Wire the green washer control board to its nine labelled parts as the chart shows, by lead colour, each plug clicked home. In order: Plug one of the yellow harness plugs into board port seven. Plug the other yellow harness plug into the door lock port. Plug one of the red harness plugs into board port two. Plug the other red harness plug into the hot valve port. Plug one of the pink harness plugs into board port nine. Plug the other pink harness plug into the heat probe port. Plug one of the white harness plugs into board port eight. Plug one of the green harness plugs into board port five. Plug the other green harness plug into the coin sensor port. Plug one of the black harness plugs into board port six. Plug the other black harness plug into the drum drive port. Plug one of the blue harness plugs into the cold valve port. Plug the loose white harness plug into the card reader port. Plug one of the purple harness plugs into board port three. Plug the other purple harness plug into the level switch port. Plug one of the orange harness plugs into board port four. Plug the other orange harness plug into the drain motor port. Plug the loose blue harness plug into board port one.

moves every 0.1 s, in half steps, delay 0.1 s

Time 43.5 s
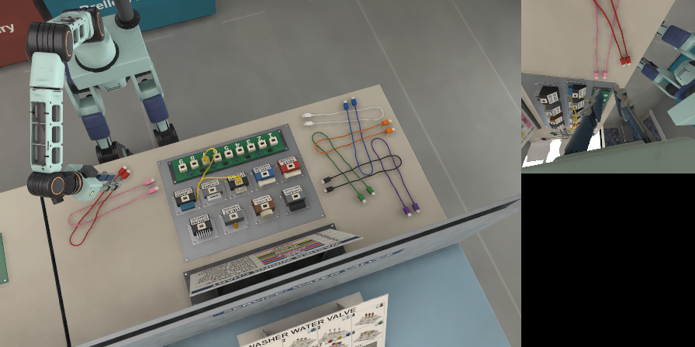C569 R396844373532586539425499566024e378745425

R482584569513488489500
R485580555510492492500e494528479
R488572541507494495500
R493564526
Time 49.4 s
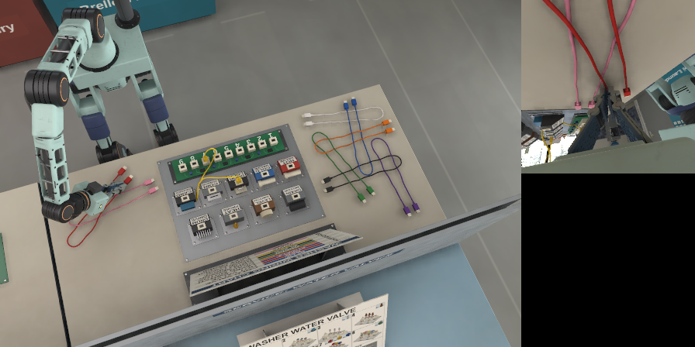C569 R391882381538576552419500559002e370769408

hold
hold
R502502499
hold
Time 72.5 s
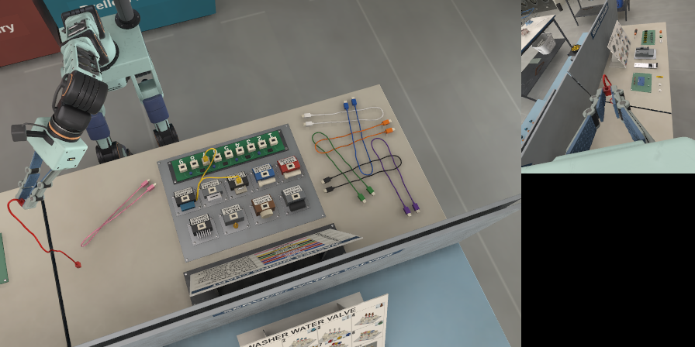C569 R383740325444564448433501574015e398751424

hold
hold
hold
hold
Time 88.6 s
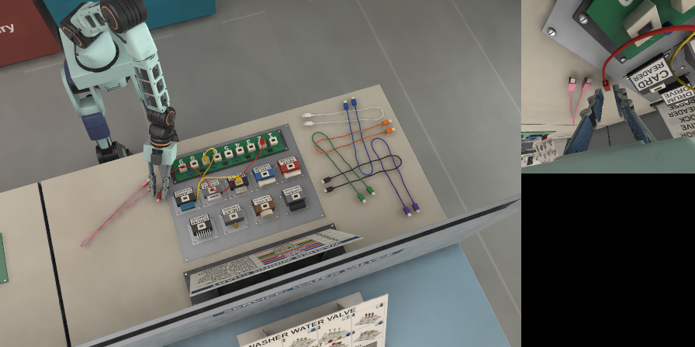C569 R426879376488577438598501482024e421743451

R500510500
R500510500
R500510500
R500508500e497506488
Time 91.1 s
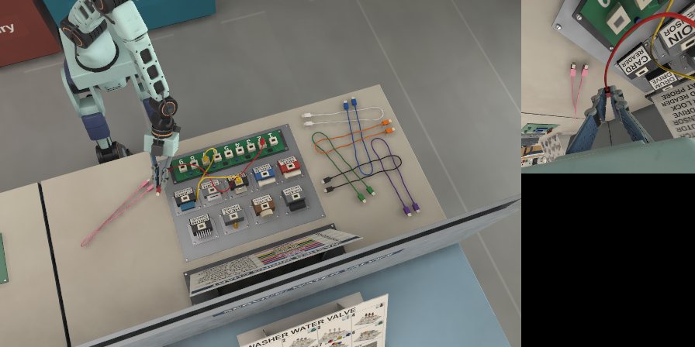C569 R429863379487580442598500478011e413734459

R538428502526518494500
R551420503534524489500
R567416506541530484500
R585418509549534476500
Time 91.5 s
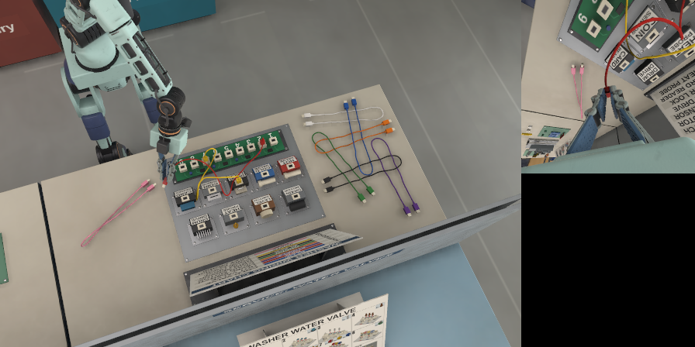C569 R438846379485591461593500463011e401729457

R597426511555538470500
R605438510555542465500
R610448512553546460500
R615464514549546455500
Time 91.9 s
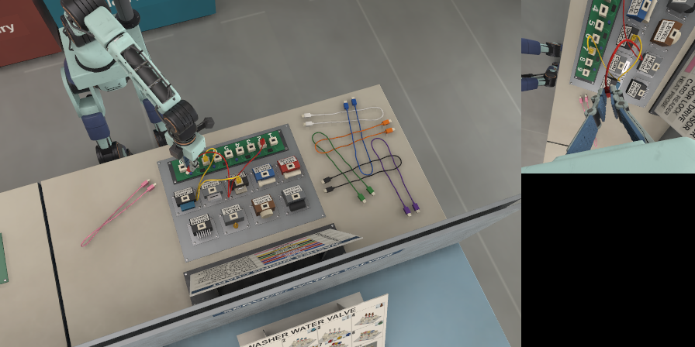C569 R459831382502600501578499437011e401735445

R616476516545546450500
R618492520539544448500
R618504520534542450500e476522462
R618518522528538452500e479522468
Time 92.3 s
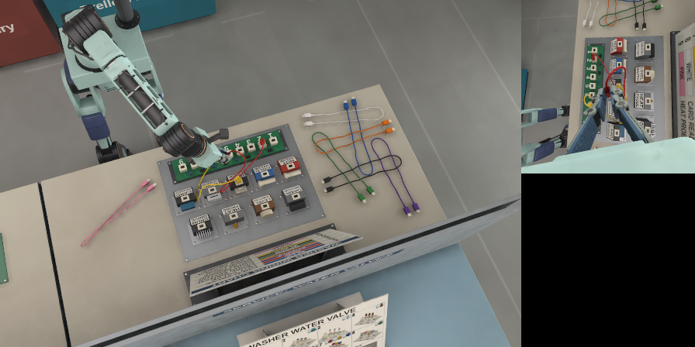C569 R485827386541588525554499416011e401743434

R619528524523536454500e489524472
R617540524515528466500e509534473
R615552523509518479500
R612570522504510490500
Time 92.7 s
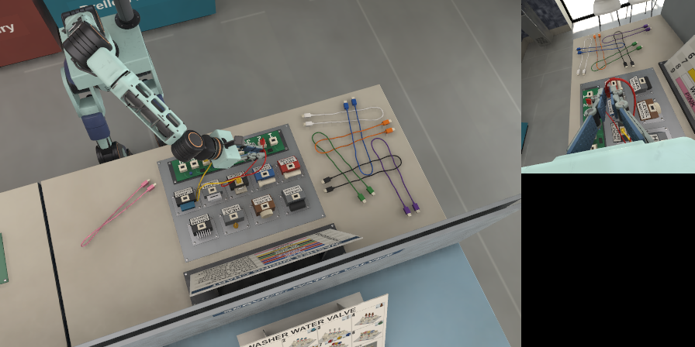C569 R511832391569569524534500406011e400749428

R603584521
R580592518
R556592512
R533582506
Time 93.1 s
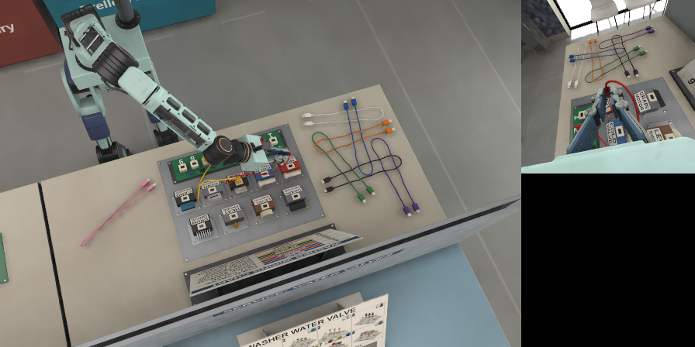C569 R531849395571566524532500405011e414764424

R517570504
R508552503
R504534500
R500516500
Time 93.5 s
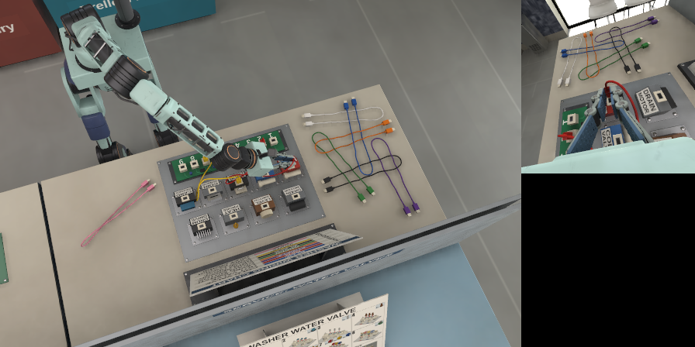C569 R535862396571566523531500405011e419774421

R498506501
hold
hold
R500504500
R496506501
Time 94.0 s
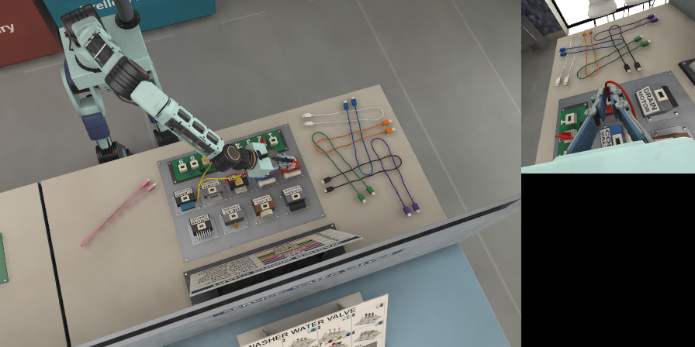C569 R535863396571566523531500405011e419775421

R494510502
R494510502
R495510504
R495510504
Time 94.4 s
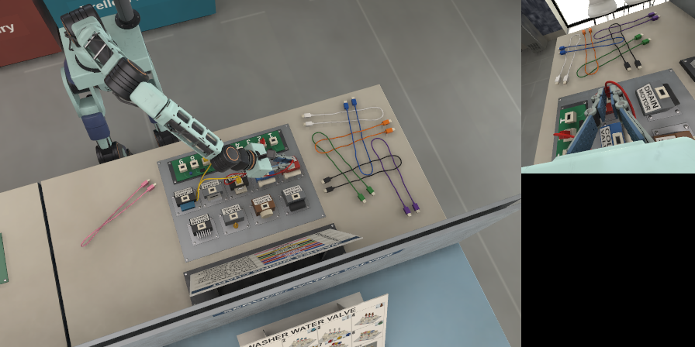C569 R534865396571566523531500405011e418775420

R494508502
R496510501
R498510501
R503510501
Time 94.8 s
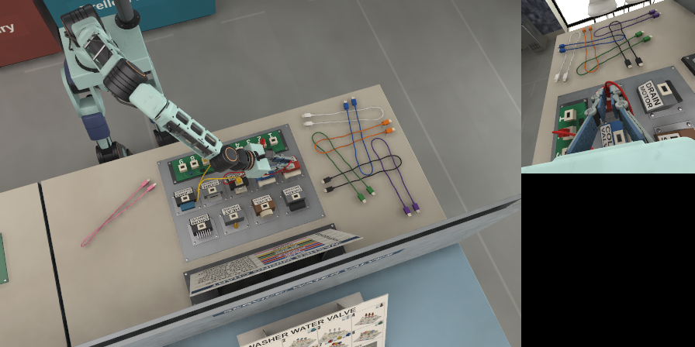C569 R533867397571566523531500405011e418776420

R505506502
R510506504
R513506506
R512506508
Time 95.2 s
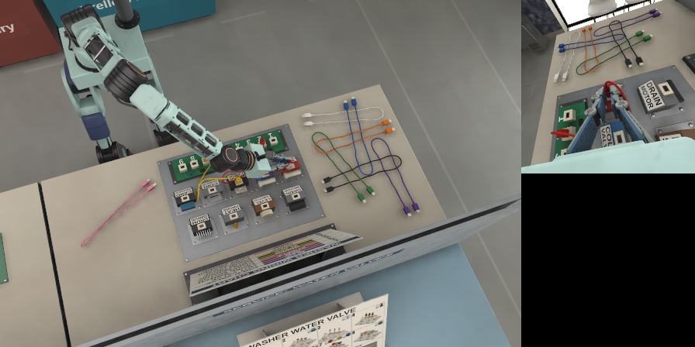C569 R533868397571566523531500405011e419777420

R512504508
R513502510500500500500
R513502510
hold
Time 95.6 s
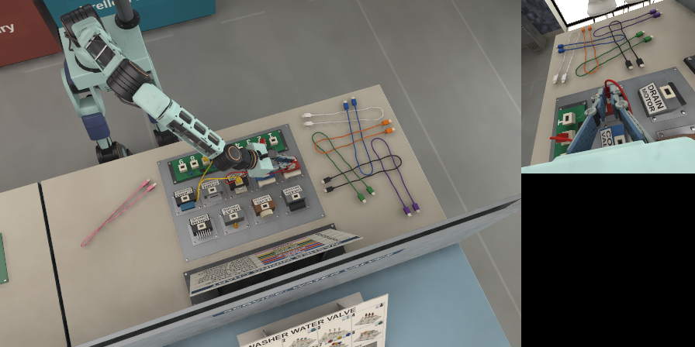C569 R535868398571567522530499405011e420777421

R504504505
R499504503
R494502502
R491502499
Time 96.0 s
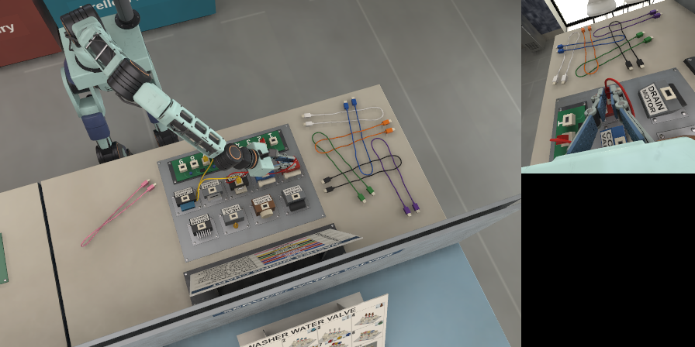C569 R535868398571566522530499405011e420777421

R493504499
R496506500
R496508501
hold
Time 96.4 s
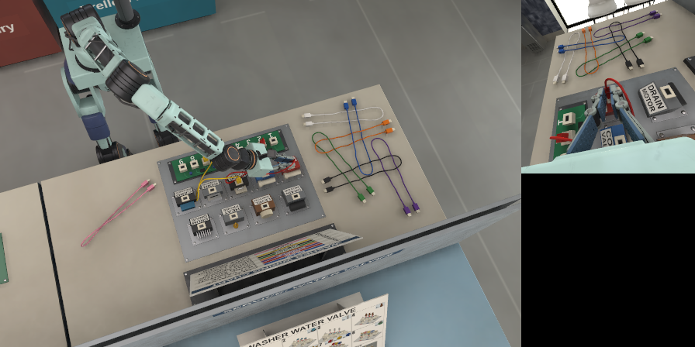C569 R535868398572566522531499405011e419777420

R494510502
R494510500
R496512500
R497512499
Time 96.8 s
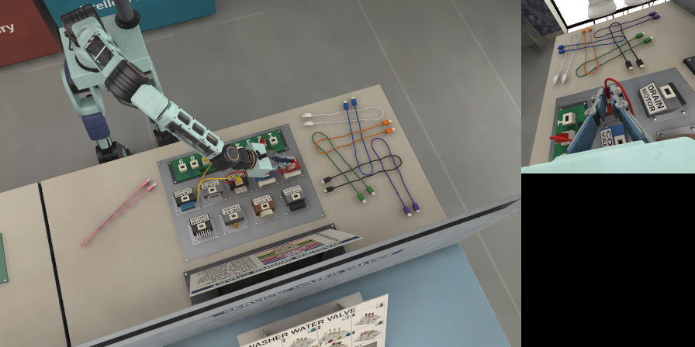C569 R535868398572565522530499405011e418777420

R499514498
R500516500
R498518501
R496520501
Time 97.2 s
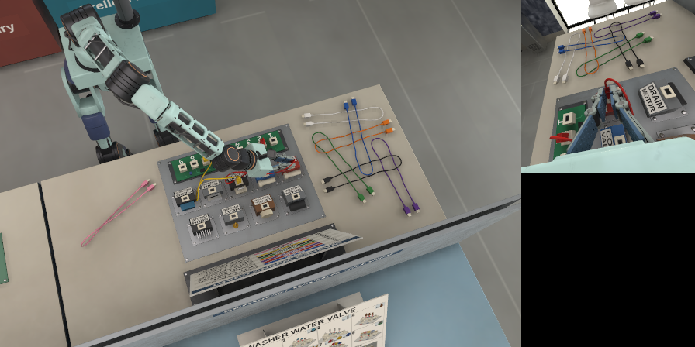C569 R535868398572565523531499405011e419778420

R496522500
R496526500
R496528500
R498532501
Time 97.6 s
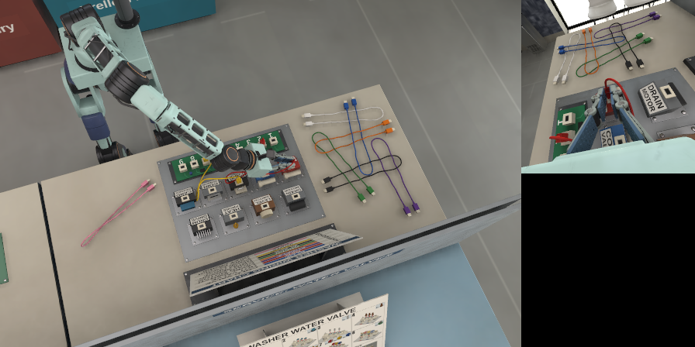C569 R535868398573565523530499405011e419778419

R498534501
R502504499501500502500
R497504499
R497504499499500503500
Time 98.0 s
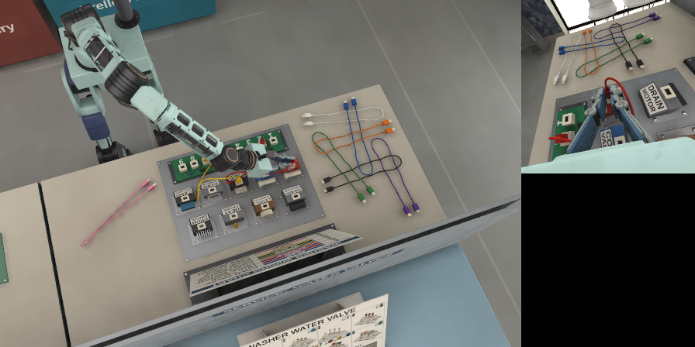C569 R535868398573564523530499405011e418778419

hold
hold
hold
R496504500499500503500
R496502500500500504500
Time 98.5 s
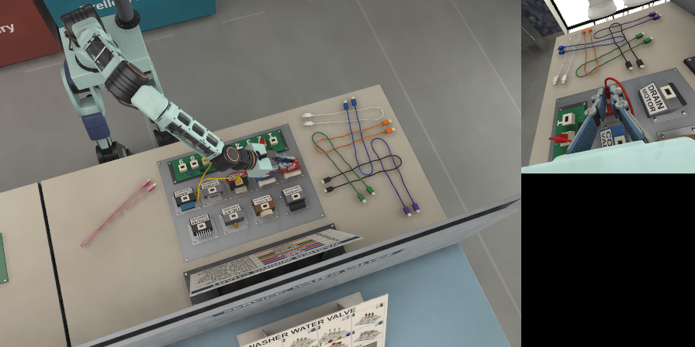C569 R535868398573565522530499405011e418777419

R496500500
R494502500501498504500
R493502499502498506500
R493506499
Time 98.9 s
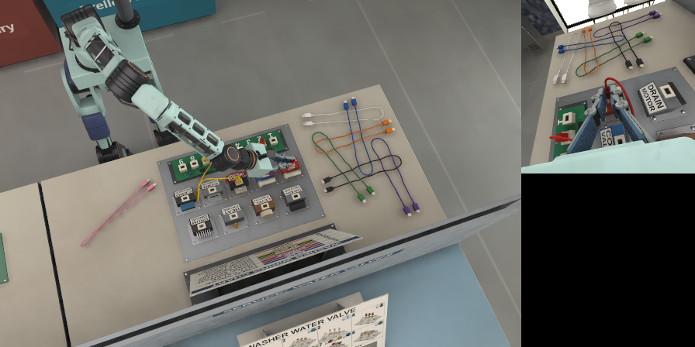C569 R534868398572566523531499405011e419777420

R496508501
R498510501
hold
R499510503
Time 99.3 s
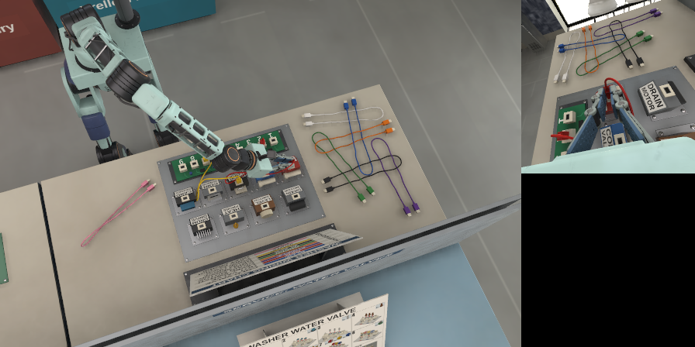C569 R534868398571566523531500405011e419777420

R497510503
R495510504
R494510502
R494510500
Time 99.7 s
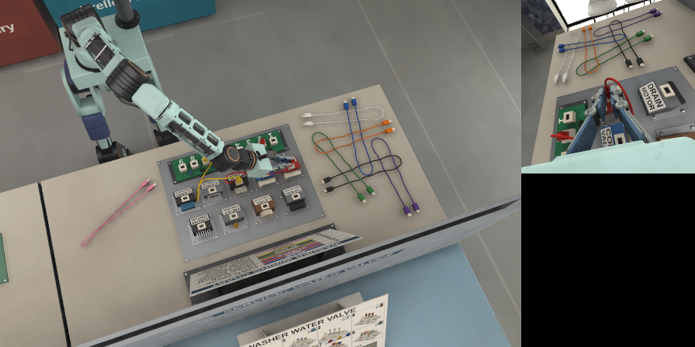C569 R534868398571566523531500405011e419777420

hold
R495508498
R497508497
R497510499500500504500
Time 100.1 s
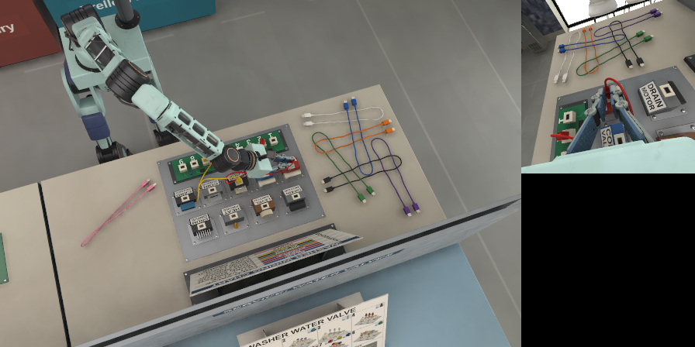C569 R534868398571566524531500405011e419777420

R500510500
hold
R498510501
hold
R496510500
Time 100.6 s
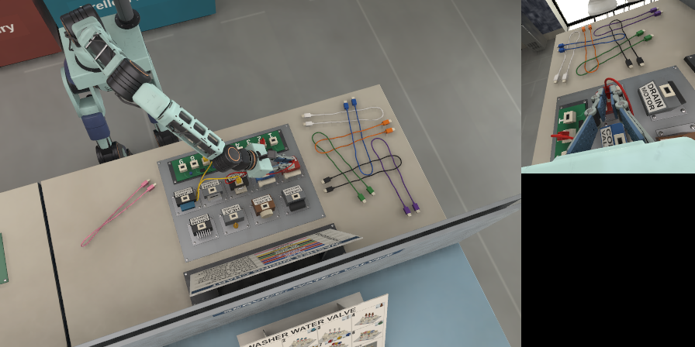C569 R534868398571567523531500405011e420777421

R496512500
R496516500
R496520501
R496522501
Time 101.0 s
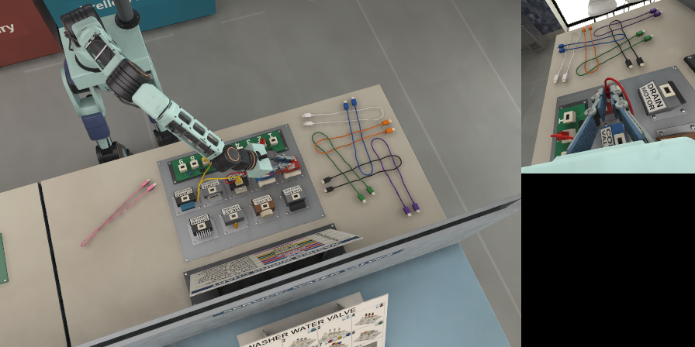C569 R534868398571566523531500405011e419777420

R496526501
R496528501
R496532501
R496534501
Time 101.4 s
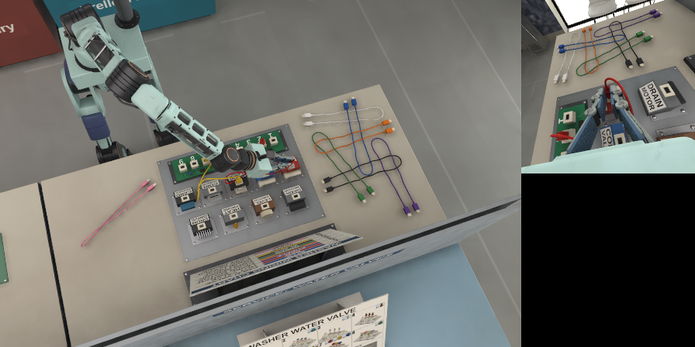C569 R534868398572566523531500405011e419777420

R504504499500500500500
hold
hold
hold
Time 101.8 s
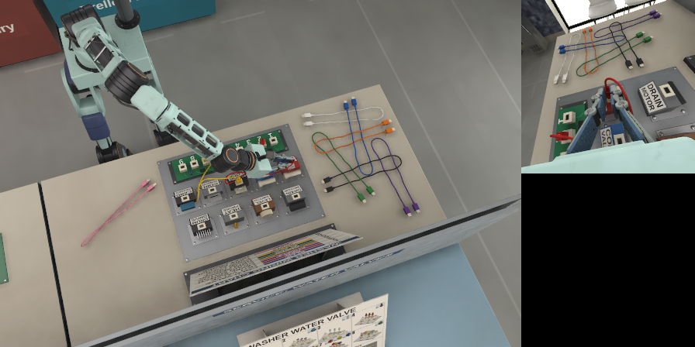C569 R534868398572565523531500405011e419777420

hold
hold
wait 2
R502502495
R503502492
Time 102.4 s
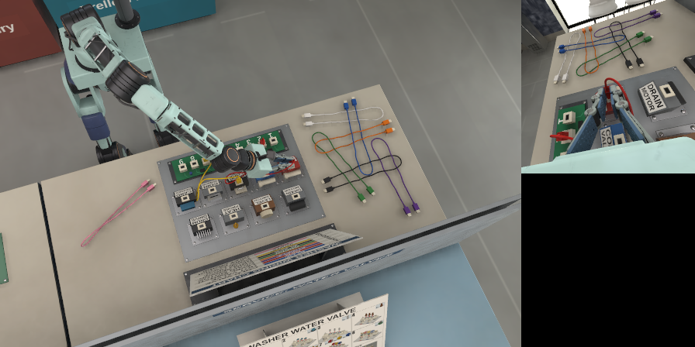C569 R534868398572566523531500405011e419777420

hold
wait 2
R502504495
R501504497
R502506499
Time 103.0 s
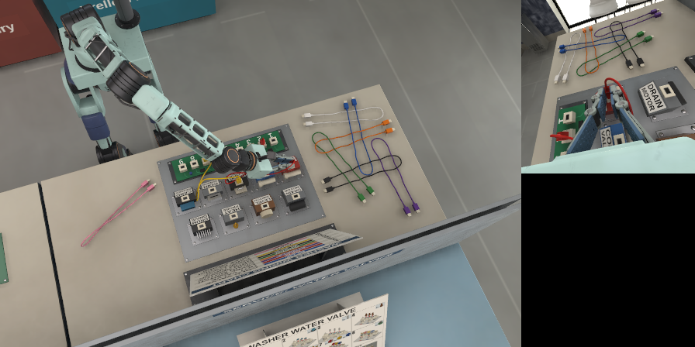C569 R534868398572566524531501405011e419778420

R502508499
R502512499
R501514497
R501518497
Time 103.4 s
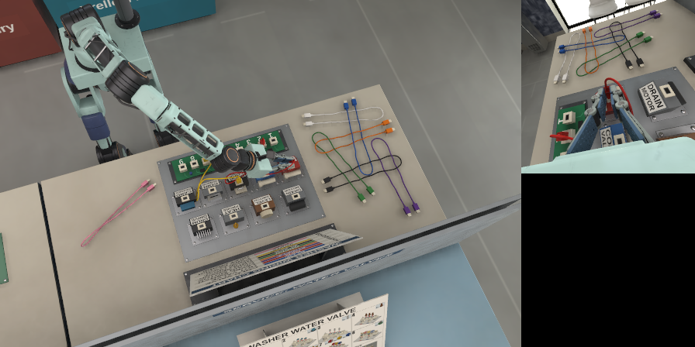C569 R534868398572565523531500405011e419778420

R501520497
R502524499
R502526499
R501528497
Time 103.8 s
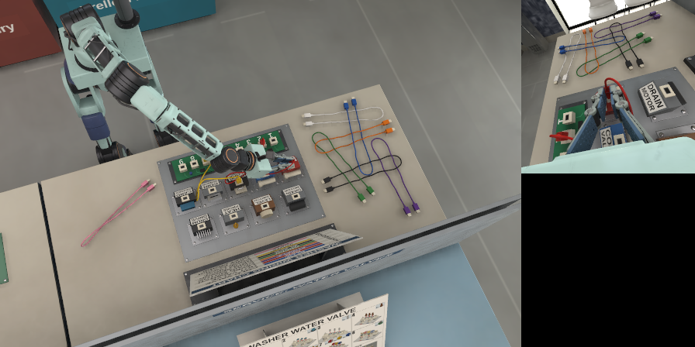C569 R534868398573565523531500405011e419778419

R501532497
R499534498
R499536498
R499540498
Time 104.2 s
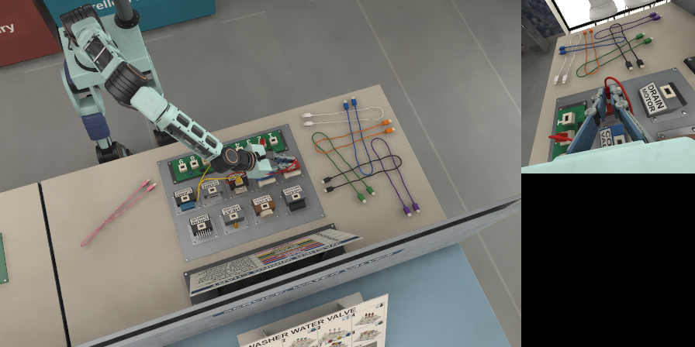C569 R535868398573564523531499405011e419779419

R499542496
R503506497501500502500
hold
hold
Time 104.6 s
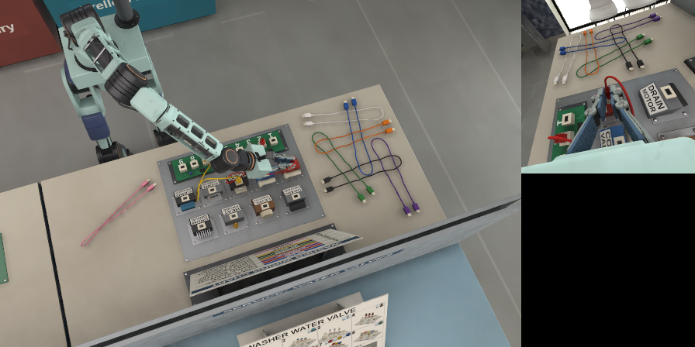C569 R535869398574563524531500405011e418779419

hold
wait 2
R501506497
R501510497
R501516497
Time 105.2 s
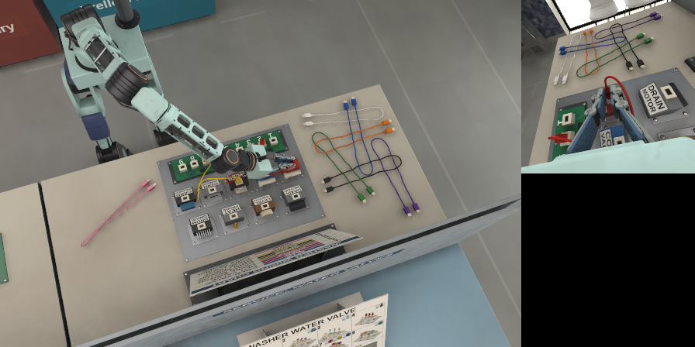C569 R535869398573564524531500405011e419779419

R501520497
R503522497
R503524497
R503526497
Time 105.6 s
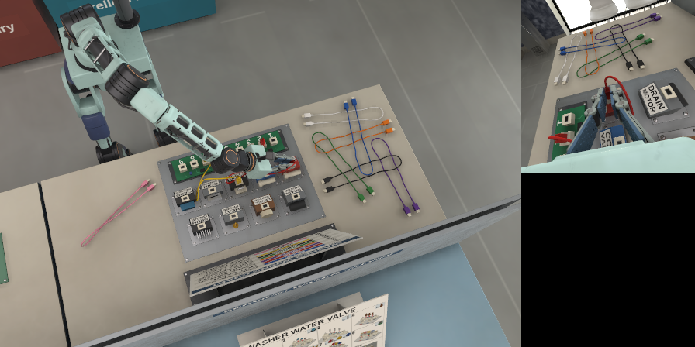C569 R535869398574563524531500405011e418780419

R501528497499500498500
R500528496500500496500
R500530496502502495500
R500528496502502495500
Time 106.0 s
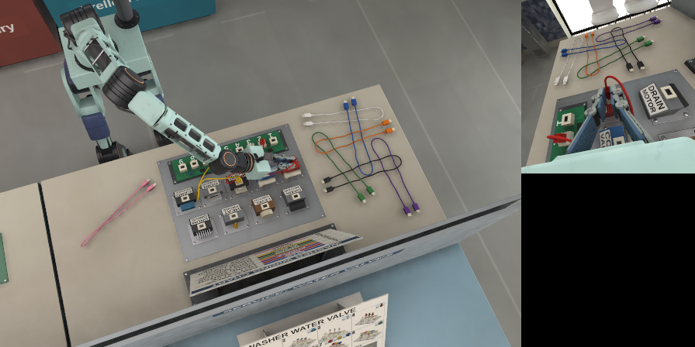C569 R535869398576560525531499405011e417781417

R500528496501500497500
hold
R503526497499500507500
R504526499496502510500
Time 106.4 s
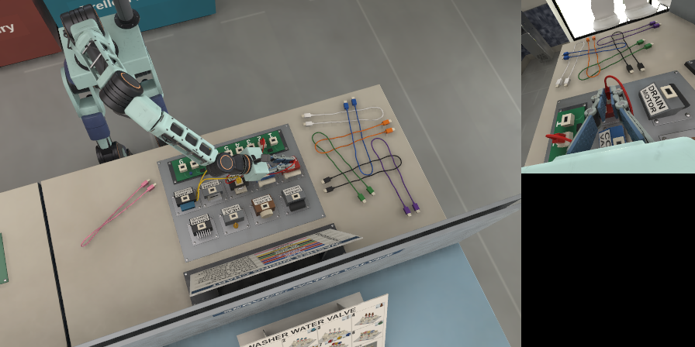C569 R534869398578557526531500405011e414783415

R504528499496502512500
R504528499496500512500
R504528499496500512500
R504528499496502512500
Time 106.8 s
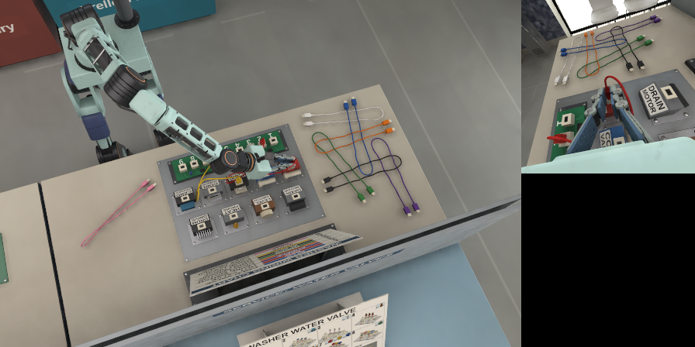C569 R535869398574562524531499405011e418780418

R504528499496502512500
R504530499496500512500
R503530497497500510500
hold
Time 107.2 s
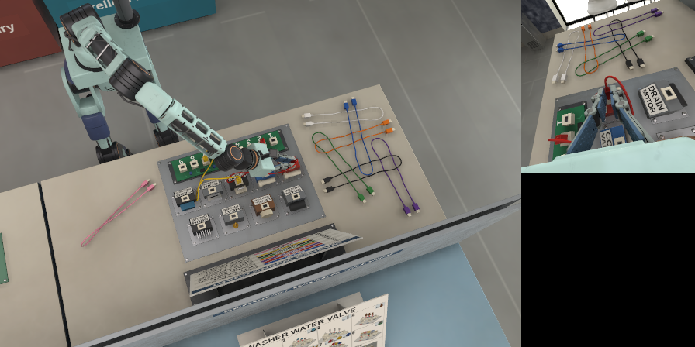C569 R536869398570568522531499405011e422778421

R499532496500500500500
R499532496501500497500
R496530495502500495500
R496530495502500495500
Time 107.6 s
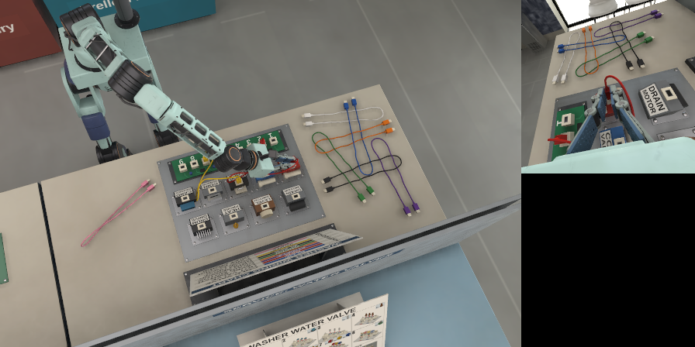C569 R536869398572565523531499405011e421779421

hold
hold
R499528496500502504500
hold
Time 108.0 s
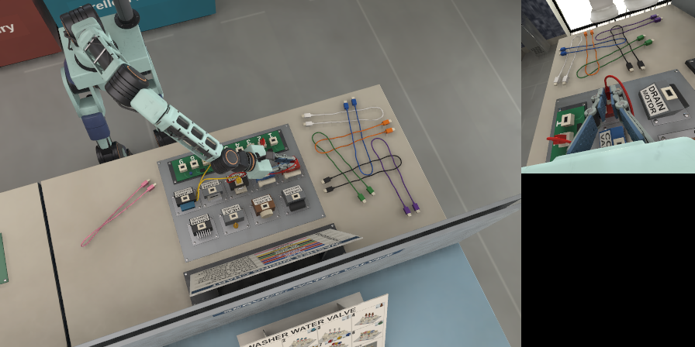C569 R535869398574562524531499405011e418780418

hold
R499526496
R499518496
R499514496
R499510496
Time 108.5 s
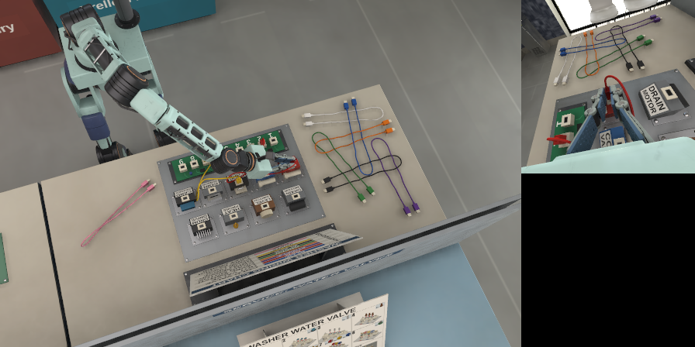C569 R535869398574562524531499405011e418780418

R499506496
R499504496
hold
R499502496
